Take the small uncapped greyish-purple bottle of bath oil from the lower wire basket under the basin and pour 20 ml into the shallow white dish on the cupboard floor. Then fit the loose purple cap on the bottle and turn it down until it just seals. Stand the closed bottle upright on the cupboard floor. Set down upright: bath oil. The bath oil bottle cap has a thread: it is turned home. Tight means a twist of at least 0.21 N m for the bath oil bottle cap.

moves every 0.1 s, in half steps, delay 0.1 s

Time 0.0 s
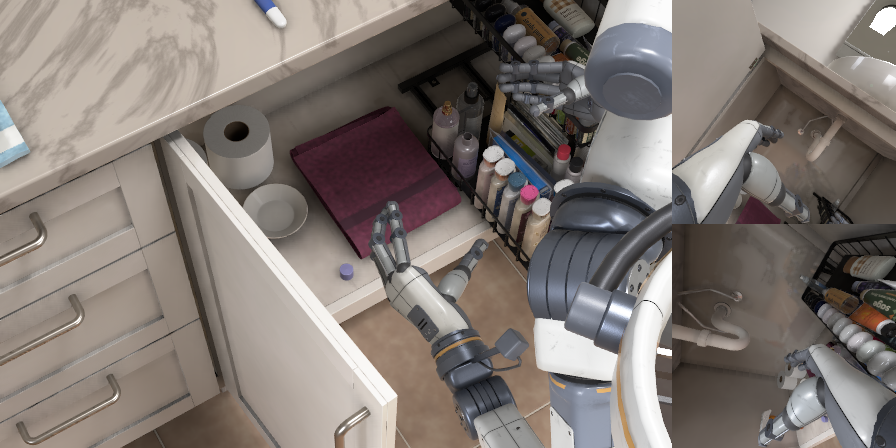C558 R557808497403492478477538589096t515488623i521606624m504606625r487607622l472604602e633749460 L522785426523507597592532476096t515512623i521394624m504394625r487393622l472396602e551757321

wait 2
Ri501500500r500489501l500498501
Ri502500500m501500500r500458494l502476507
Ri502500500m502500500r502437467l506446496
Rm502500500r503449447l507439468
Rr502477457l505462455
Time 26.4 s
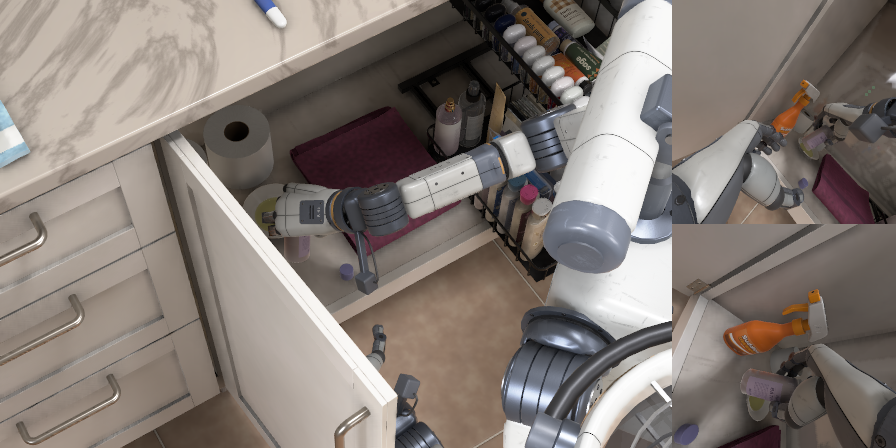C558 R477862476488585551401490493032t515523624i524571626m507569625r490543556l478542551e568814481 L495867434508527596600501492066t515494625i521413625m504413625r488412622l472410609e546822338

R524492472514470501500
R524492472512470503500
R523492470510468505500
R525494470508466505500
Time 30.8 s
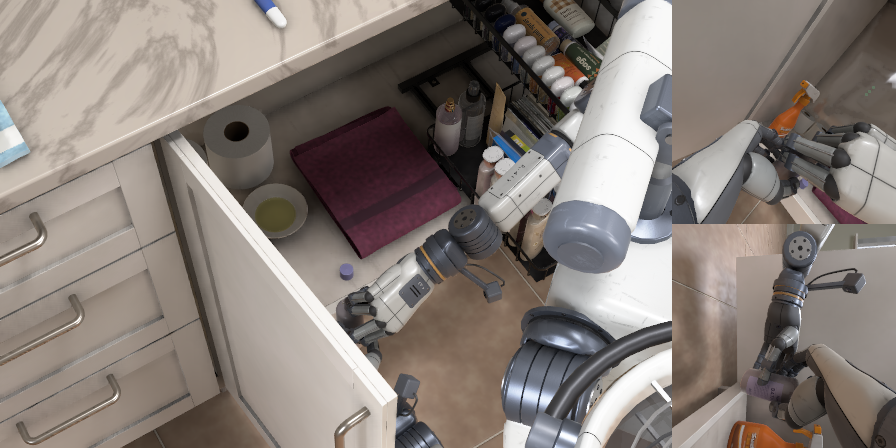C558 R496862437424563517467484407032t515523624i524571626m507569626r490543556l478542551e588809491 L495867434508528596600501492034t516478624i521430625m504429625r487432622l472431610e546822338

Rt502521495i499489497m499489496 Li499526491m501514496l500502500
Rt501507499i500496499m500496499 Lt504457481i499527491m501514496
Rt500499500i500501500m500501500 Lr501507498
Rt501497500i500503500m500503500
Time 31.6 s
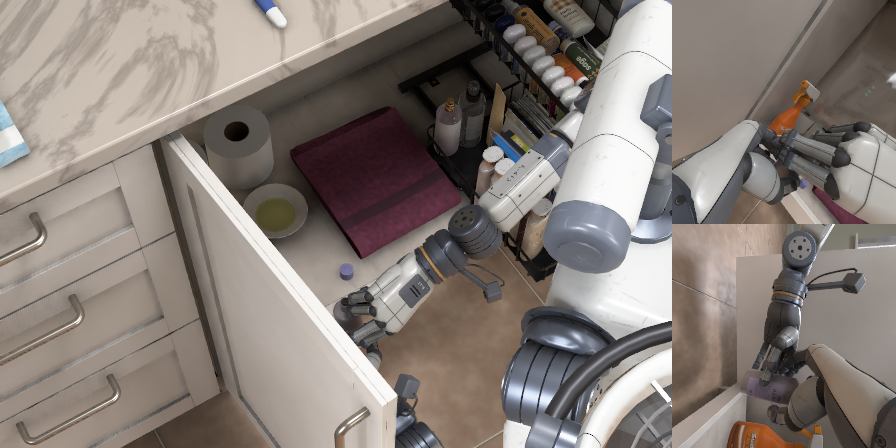C558 R496862437424563517467484407051t515514624i524580626m507580626r490542558l478541552e588809491 L495867434508528596600501492032t518477624i519430625m504431625r487435621l472434610e546822338

Rm499500500l501498503
Rr500500504l501498503
Rm500499500r500500502
Rr500500502l500500502
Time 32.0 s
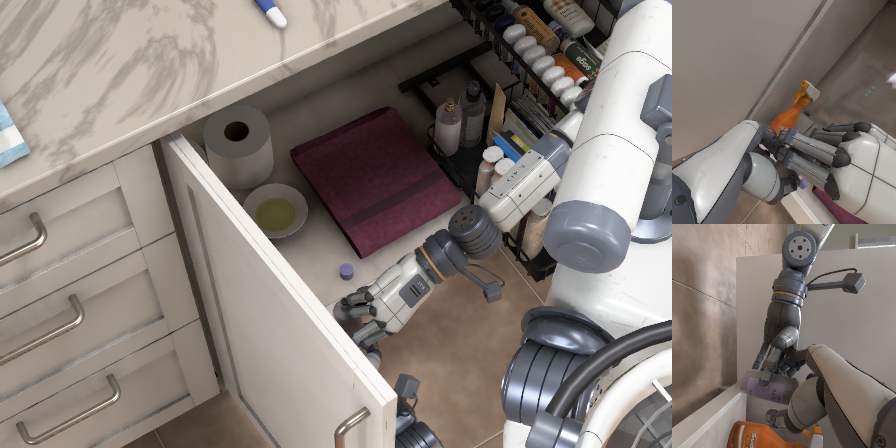C558 R496862437424563517467484407056t515511624i524582626m506583625r490540564l479538557e588809491 L495867434508528596600501492032t517477624i519430625m504431625r487435621l472434610e546822338

Rr500500502 Lt500457481
hold
Rl501501501
hold
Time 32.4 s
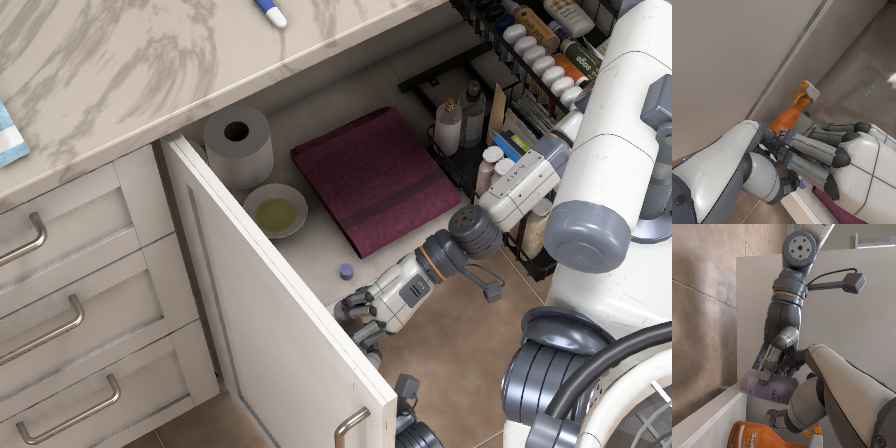C558 R496862437424563517467484407056t515511624i524582626m507582625r490540566l478539558e588809491 L495867434508527596600501492032t517477624i519430625m504431625r487434621l472434610e546822338

Rl500500501
R502498498l500500501
R508492497 Lt499457481
R520484496
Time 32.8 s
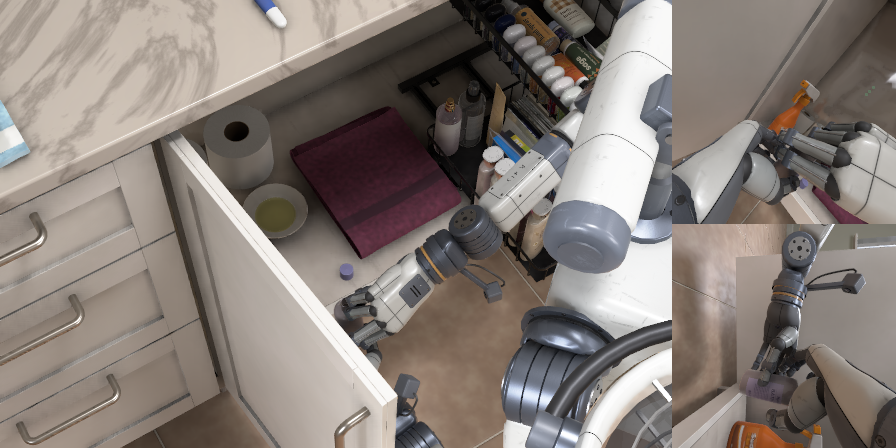C558 R496862436424563517467484407056t515511624i524582626m507582625r490541566l478539559e588809491 L495867434508527596600501492032t517477624i519430625m504431625r487434621l472434610e546822338

R536472493
R545464490e524478520
R537470493e520480518
R526478496e515488511
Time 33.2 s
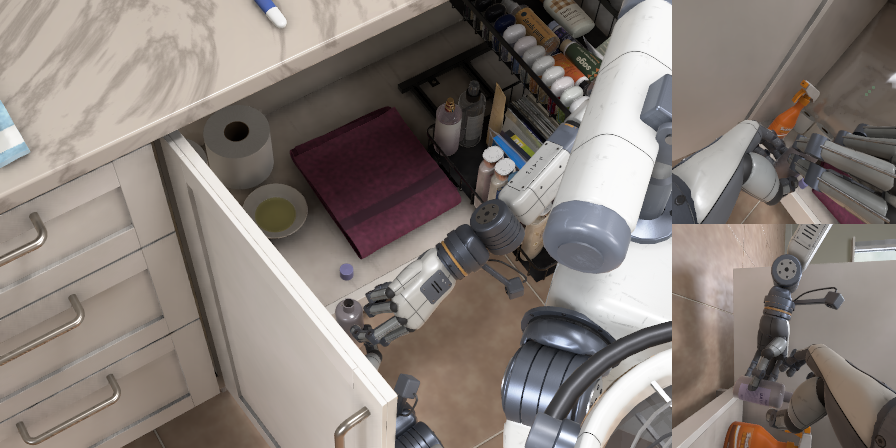C558 R504855435424563517467484407056t515511624i524582626m507583625r490541566l479539560e592806494 L495867434508527596600501492032t514477624i519430625m504430625r487433622l472434610e546822338

R514490497e508496503
Re502498500
hold
hold
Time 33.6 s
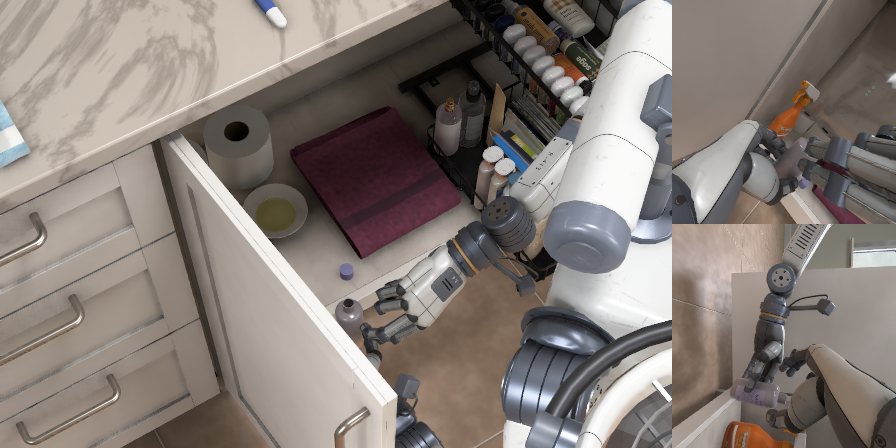C558 R507853434424563517466484407056t515511624i524582626m507583625r490541566l479539560e594804496 L495867434508528596600501492032t514477624i519430625m504430625r487433622l472434610e546822338

hold
Rt500498500i499503500m499495498
Rt500490501i497511501m498482489
Rt500482500i494518500m499468472
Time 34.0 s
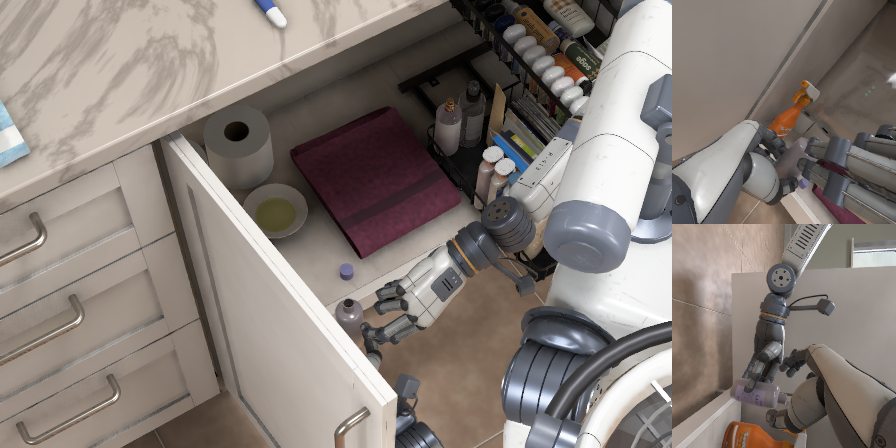C558 R507853434424563517467484407057t515510624i523584626m506579624r490541566l479539560e594804495 L495867434508528596600501492032t514477624i519430625m504430625r487433622l472434610e546822338

Rt501480498i494518498m500468461
Rt500486498i494511497m503481463
hold
hold
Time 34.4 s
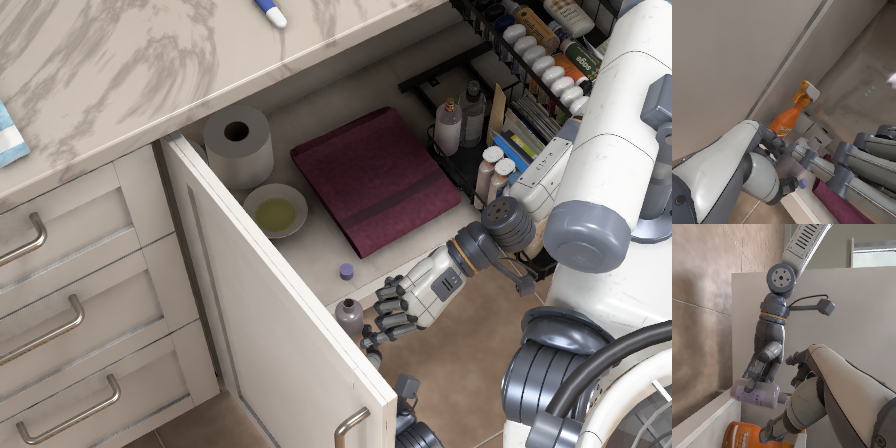C558 R506853434424563517467484407069t515489623i516603625m506544580r490541566l479539560e594804495 L495867434508527596600501492032t514477624i519430625m504430625r487433622l472434610e546822338

Ri500503499m500500497
hold
hold
hold
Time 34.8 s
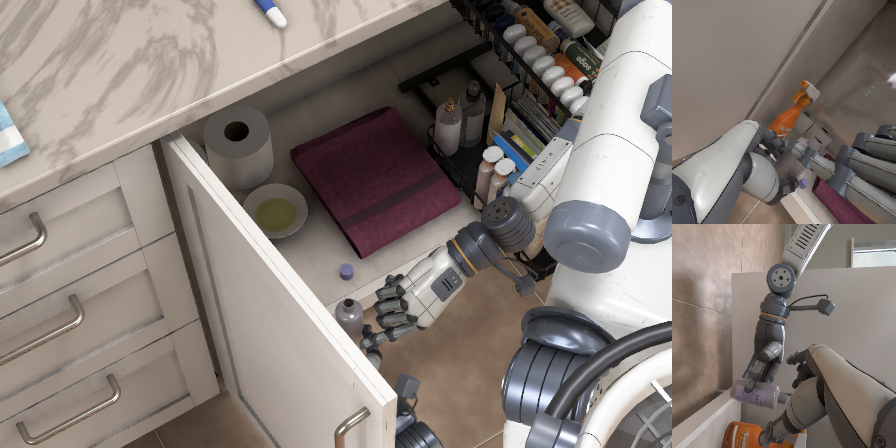C558 R506853434424563517467484407072t515488623i515605624m506544575r490541566l479539560e594804495 L495867434508527596600501492032t514477624i519430625m504430625r487433622l472434610e546822338

hold
R505500506498504498500t500506501i500497501
R509500511495508494500t500517502i500489502
R516502521491514489500t500516501i500489501
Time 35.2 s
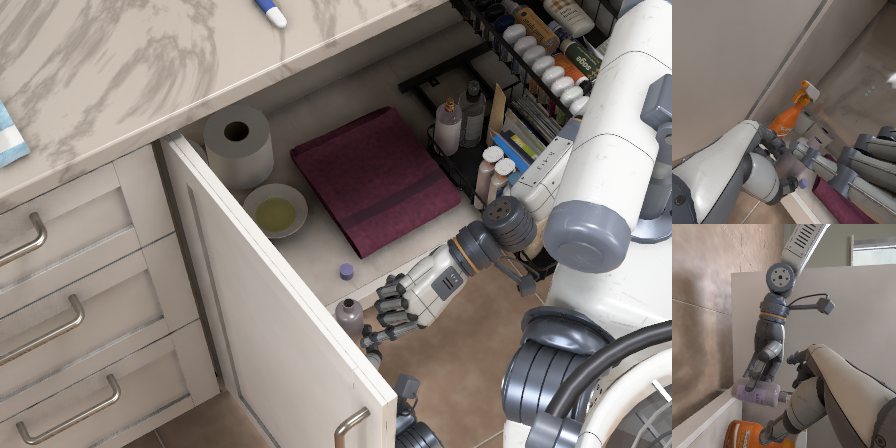C558 R507853435425564517464484408068t515491624i515604624m506544575r490541566l479539560e594804495 L495867434508527596600501492032t514477624i519430625m504430625r487433622l472434610e546822338

R521504530487522485500t500513500i500487500
R525504536484526481500t500511500i500489500
R527504536482528481500t500515500i500488500
R525506538482528481500t500514500i500488500
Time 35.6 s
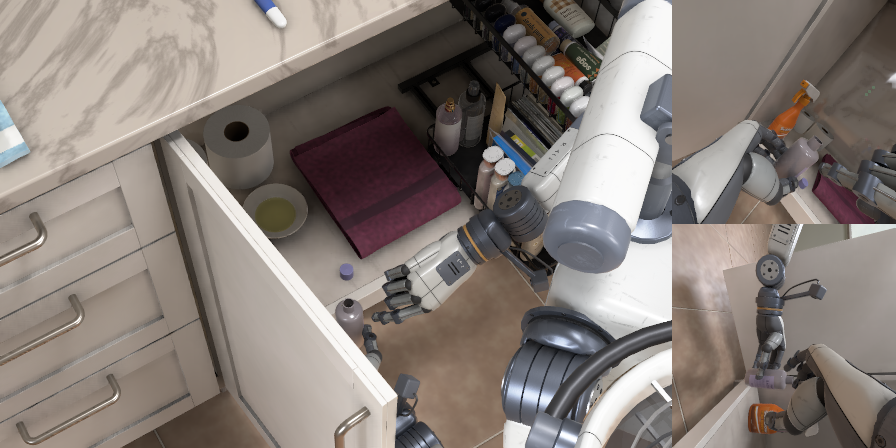C558 R512854442437574522448480417041t515510624i515587625m506544575r490541566l479539560e599801497 L495867434508527596600501492032t514477624i519430625m504430625r487433622l472434610e546822338

R521506538482528480500t500505500i500489500
R513508539482528480500t500502500i500495500
R506514540482528481500t500501500i500495500
R495518539482528481500t500503500
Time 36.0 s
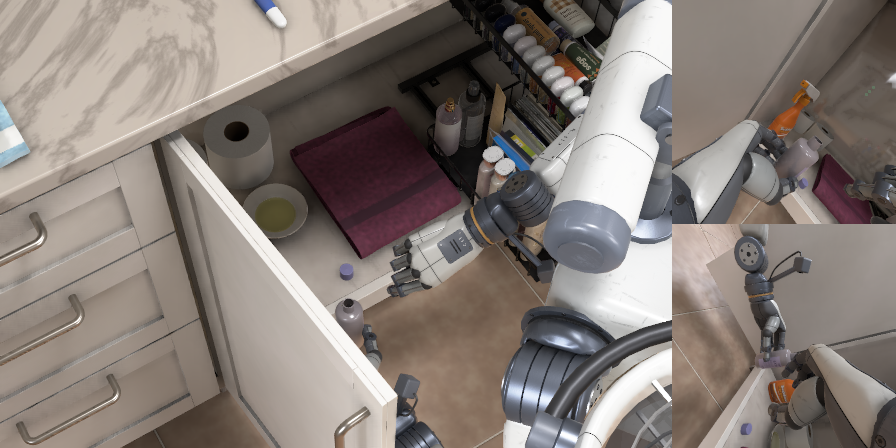C558 R517857450453585522429478433026t515519625i515575625m506544575r490541566l479539560e604797498 L495867434508527596600501492032t514477624i519430625m504430625r487433622l472434610e546822338

R487520539484526481500t500504499i500493499m500500499r500500499l500500499
R477524538482526481500t501500500i500499500r500499500l501500500
R467528539482528480500t501500500
R457532540482528480500t500499500m500500501
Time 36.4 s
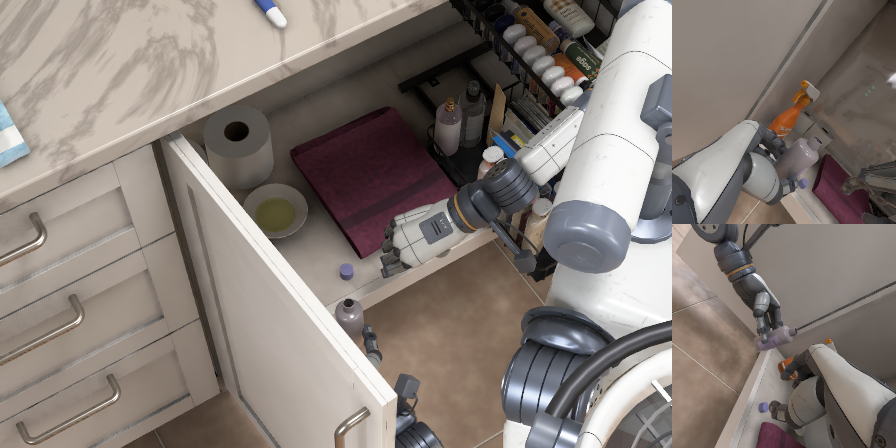C558 R515861457468593519416481449020t515522624i515570625m506544574r490540566l479539559e601797500 L495867434508528596600501492032t514477624i519430625m504430625r487433622l472434610e546822338

R451534538482526481500
R447538539484526481500r500501500
R445538541484526481500
R443540539482528481500
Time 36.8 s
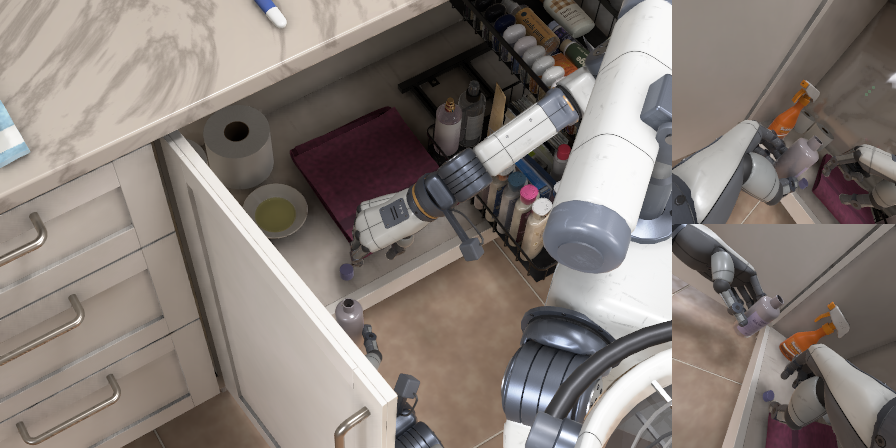C558 R504870467487599510404491472022t515521624i515572625m506543575r490540566l479539560e591800499 L495867434508528596600501492032t514477624i519430625m504430625r487433622l472434610e546822338

R445542537482526483500
R462550525489518487500
R477558516493510493500
R491550507
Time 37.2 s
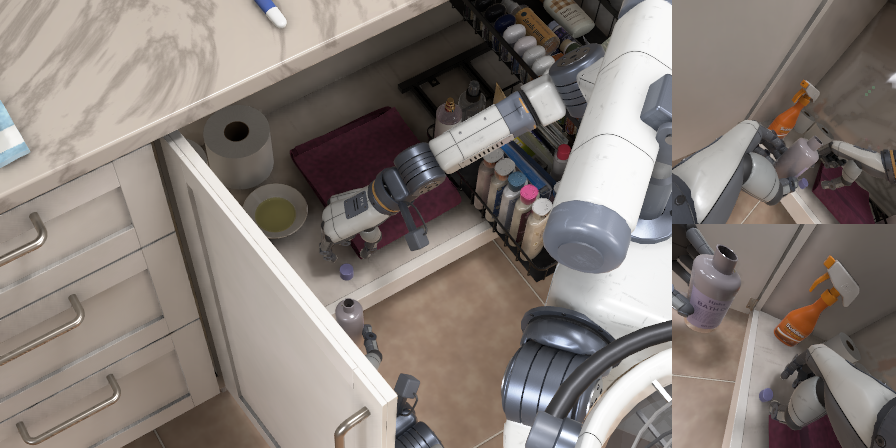C558 R495881473500600501401500489022t515521624i515572625m506543575r490540566l479539560e578803497 L495867434508528596600501492032t514477624i519430625m504430625r487433622l472434610e546822338

R498534502500502500500
R502520500
hold
hold
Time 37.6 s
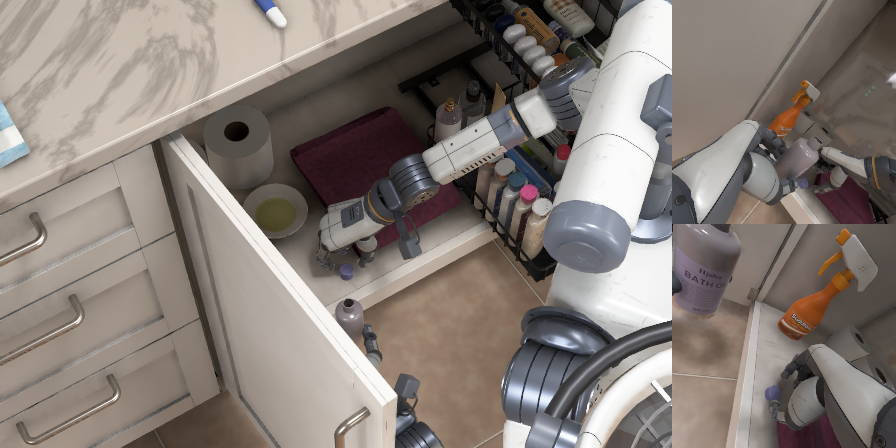C558 R494887474500600500400500490022t515521624i515572625m506543575r490540566l479539560e575806493 L495867434508528596600501492032t514477624i519430625m504430625r487433622l472434610e546822338

hold
R500502502
R502506502
R502512500
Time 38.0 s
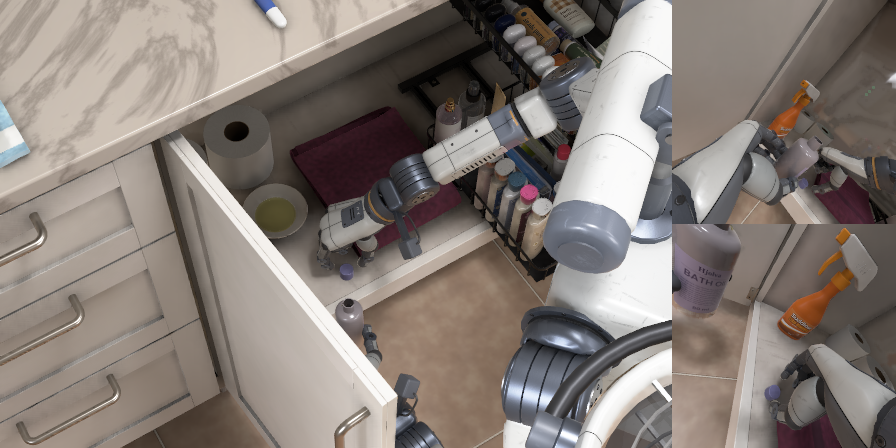C558 R494887474500600500400500490022t515521624i515572625m506543575r490540566l479539560e575806493 L495867434508527596600501492032t514477624i519430625m504430625r487433622l472434610e546822338

R504518500
R502520500
R502520500
R500516500
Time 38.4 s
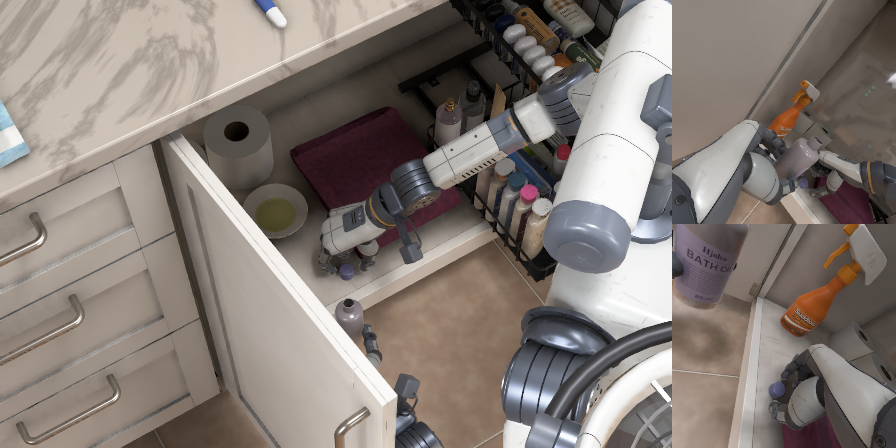C558 R495891474500600500400500490022t515521624i515572625m506543575r490540566l479539560e574807492 L495867434508528596600501492032t514477624i519430625m504430625r487433622l472434610e546822338

R500510500
hold
hold
hold
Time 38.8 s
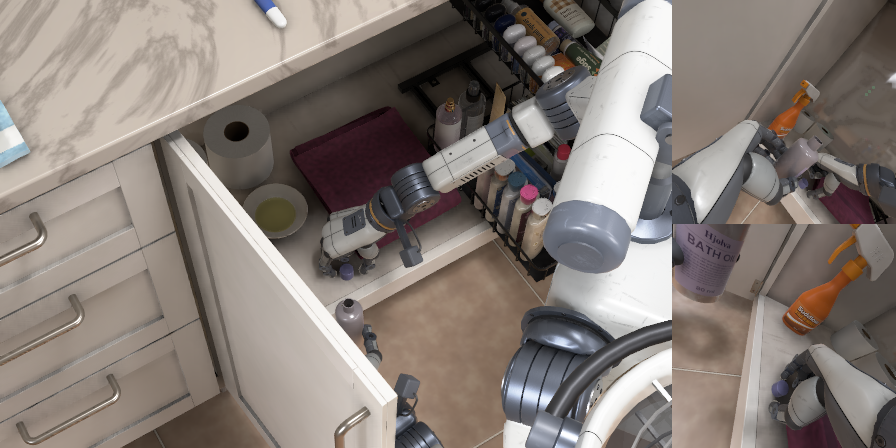C558 R495893474500600500400500490022t515521624i515572625m506543575r490540566l479539560e574808491 L495867434508528596600501492032t514477624i519430625m504430625r487433622l472434610e546822338

Rt500504500i500495500
hold
Rt500504500i500495500
Rt500503500i500495500
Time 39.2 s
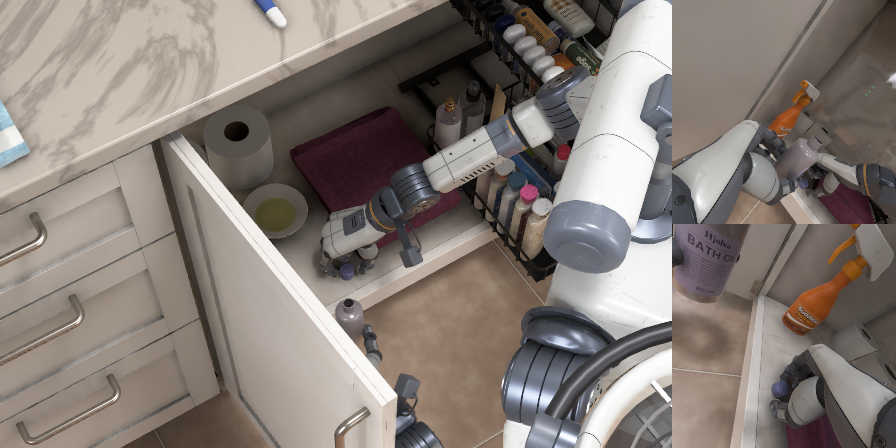C558 R495893474500600500400500490017t515524624i516568626m506543575r490540566l479539560e574808491 L495867434508527596600501492032t514477624i519430625m504430625r487433622l472434610e546822338

Rt500503500i500495500
Rt500503500i500495500
Rt500503500i500494500
Rt499504500i500494500
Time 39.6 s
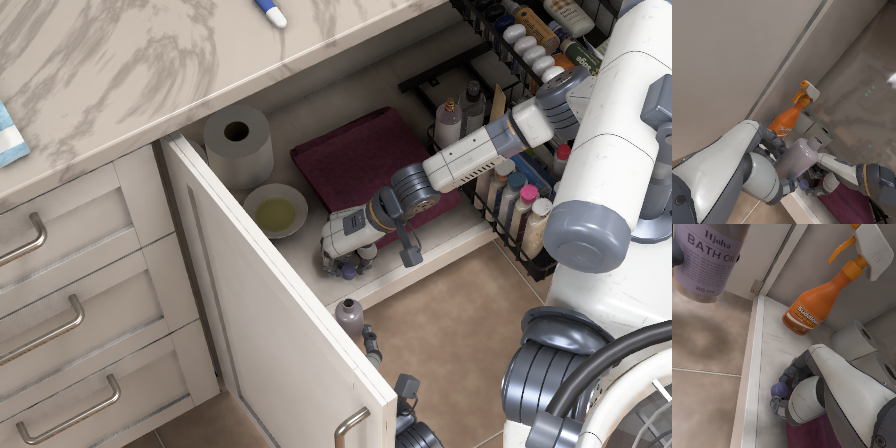C558 R495893474500600500400500490011t515527624i516563626m506543575r490540566l479539560e574808491 L495867434508527596600501492032t514477624i519430625m504430625r487433622l472434610e546822338

Rt500502500i500496499
Rt501509498i502491497m500500498r500500498l500500498
Rt502516495i503486494m500500497r500500497l500500497
Rt502518495i503485494m500500497
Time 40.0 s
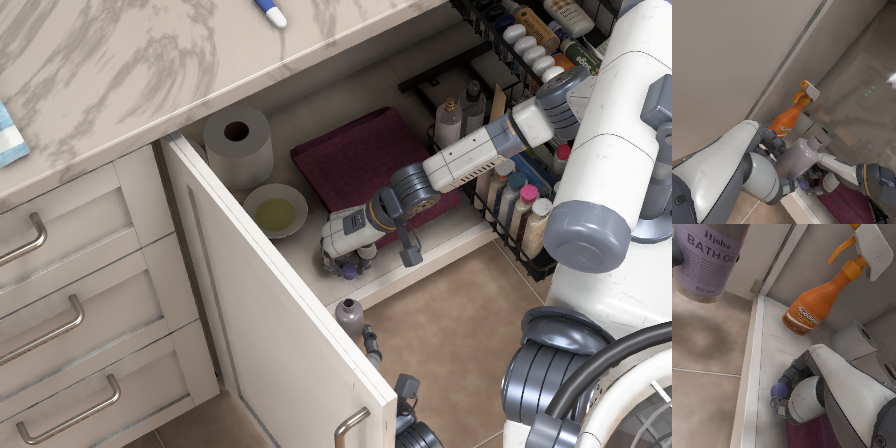C558 R495893474500600500400500490009t515528624i516560626m506544574r490540565l479539559e574808491 L495867434508527596600501492032t514477624i519430625m504430625r487433622l472434610e546822338

Rt501518495i502483494m500500497r500500497l501500497
Rm500500497r500500497
Rm500500497l501501498
Rt502517495m500500497r500500497l500500498
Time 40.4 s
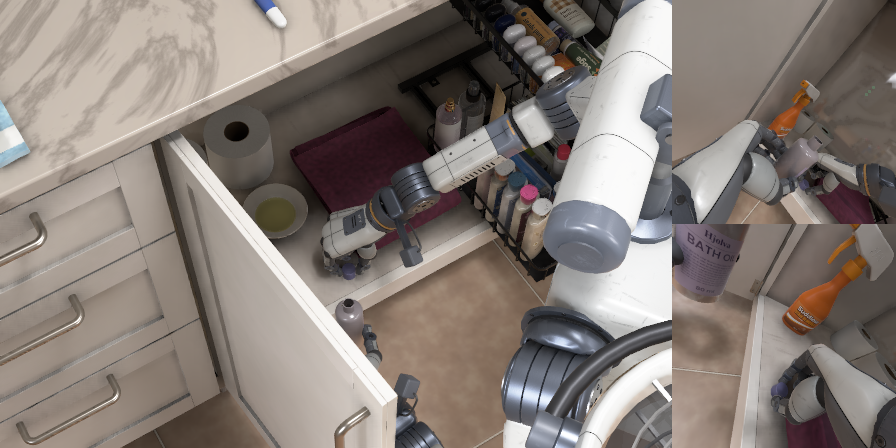C558 R495893474500600500400500490008t515529624i515560626m507544570r490540562l479539555e574808491 L495867434508527596600501492032t514477624i519430625m504430625r487433622l472434610e546822338

hold
Rm500500497r500501497l500500498
Lt502457481i502527490m500513495r500506498
Rm500500497r500501498l500501498
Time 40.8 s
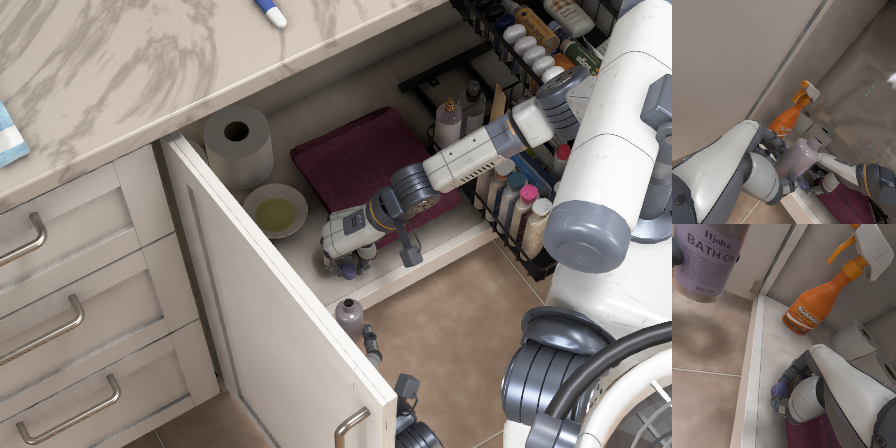C558 R495893474500600500400500490008t515529624i515560626m507544567r490540559l479539553e574808491 L495867434508527596600501492032t514477624i519430625m504430625r487433622l472434610e546822338

Li500526491
Rm500501498r500501498l500501499 Lt503457481i497522493r500506498
hold
R500494500
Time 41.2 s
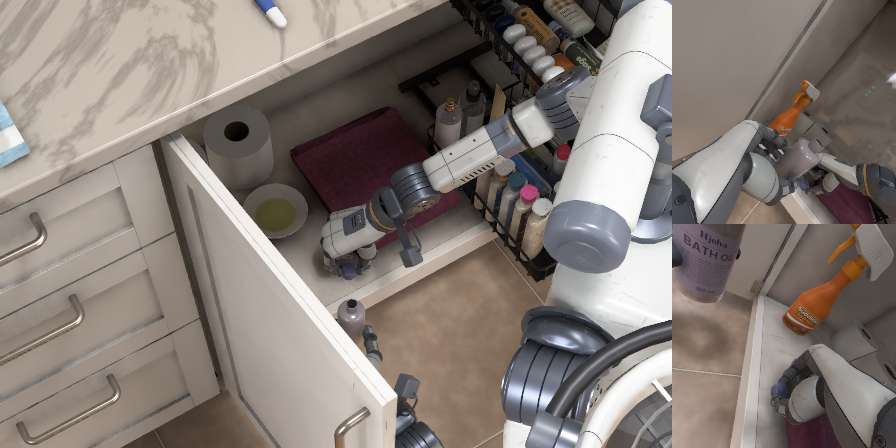C558 R495893474500600500400500490008t515529624i515560626m507545564r490542557l478541551e574808491 L495867434508527596600501492032t513478624i522431625m503430625r487432622l472434610e546822338

R500482500m500500499r499501499l500501500 Lt505457481i499524492
R500466498500498500500
R501446492500494500500
R500436480498484500500
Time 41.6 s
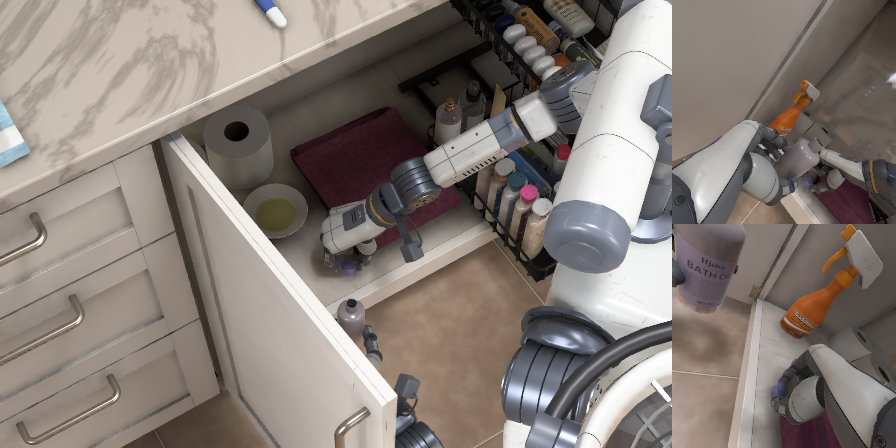C558 R495887474500600500401500489008t515529624i515560626m507545563r490543556l478542551e575807493 L495867434508527596600501492032t513478624i523431626m503430625r487432621l472434610e546822338

R501438466498474500500
R502442456498468500500e485462529
R502442452496466500500
R500442454496464498500
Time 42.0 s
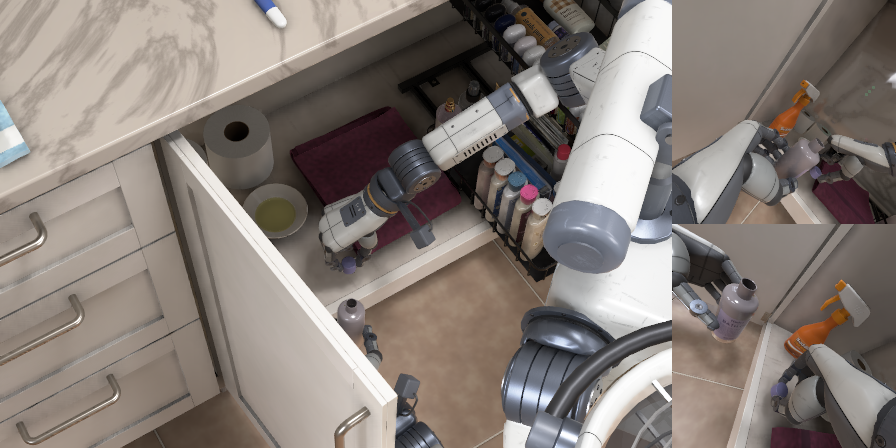C558 R495874466499600499405499470008t515529624i515560626m507545563r490543556l478542551e575800499 L495867434508527596600501492032t513478624i523431626m503430625r487432622l472434610e546822338

R500444454496466498500
R500440452496464500500 Lt506456481
R502442454496464500500
R500442454496466500500
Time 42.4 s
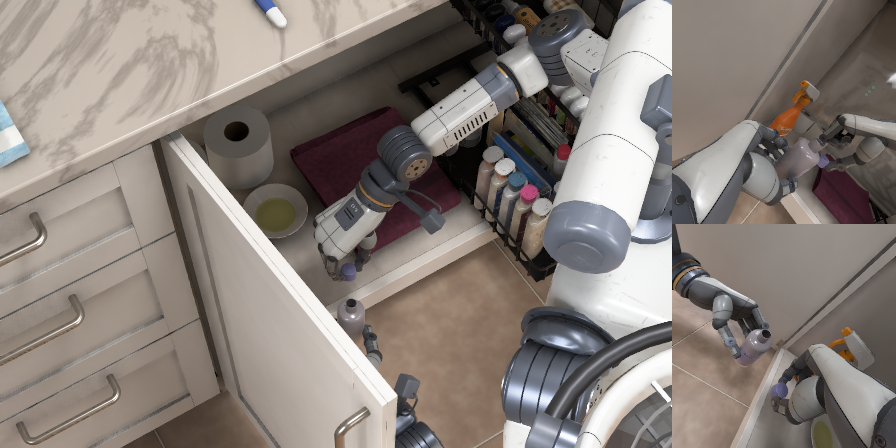C558 R495861456500600496416498446008t515529624i515560626m507545563r490543556l478542551e570793503 L495867434508527596600501492032t514478624i523431626m503430625r487432621l472434610e546822338

R500442452496466500500
R500444454498466500500
R500444454498466500500
R500450456496468500500
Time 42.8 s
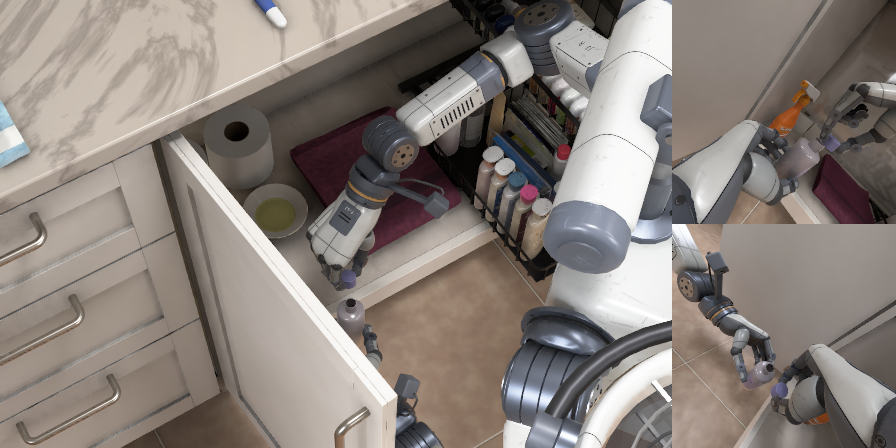C558 R495849446501600494432497427008t515529624i515560626m507545563r490543556l478542551e564788503 L495867434508527596600501492032t514478624i523431626m503430625r487433621l472434610e546822338

R501462462496474500500
R500484474498482500500
R501506486498490498500
R499516494
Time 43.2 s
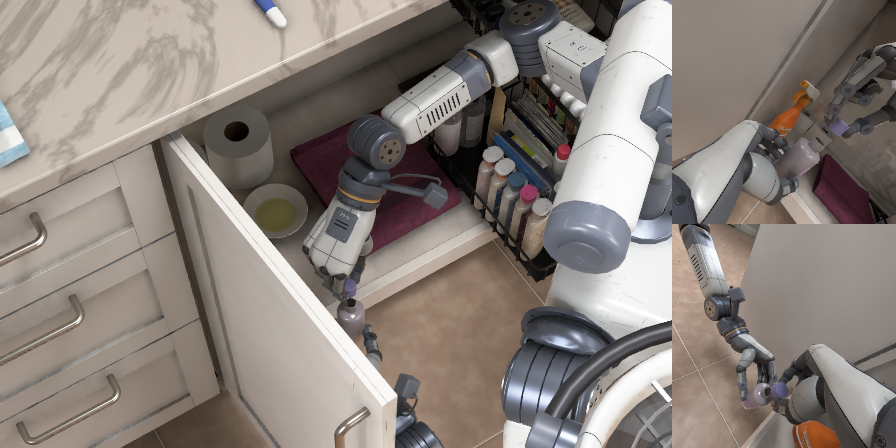C558 R495843439502600493446495416008t515529624i515560626m507545563r490543556l478542551e559786502 L495867434508528596600501492032t514478624i523431626m503430625r487433621l472434610e546822338

R500516498500500500500
R500510500 Lt506456481i497525491m501513496
hold
R500502500
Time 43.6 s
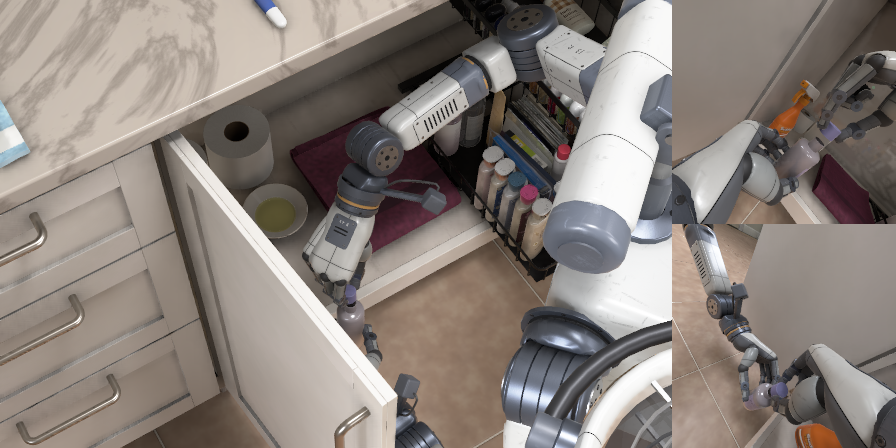C558 R495845438502600492447495416008t515529624i515560626m507545563r490543556l478542551e558788501 L495867434508528596600501492032t515478624i523431626m503430625r487433621l472434610e546822338

hold
hold
hold
R502504500
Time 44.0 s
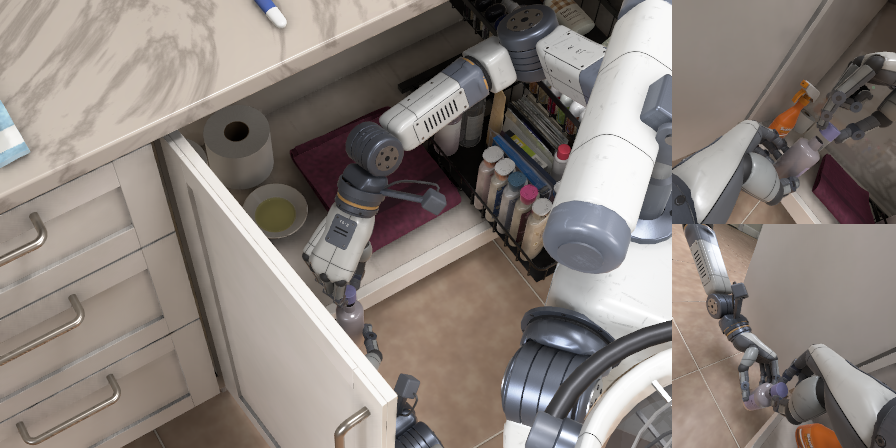C558 R495845438502600492446495416008t515529624i515560626m507545563r490543556l478542551e558788501 L495867434508527596600501492032t516478624i522431626m504431625r487434621l472434610e546822338

R502506498500500502500
R502508498500500504500
R500508498498500504500
R500506500
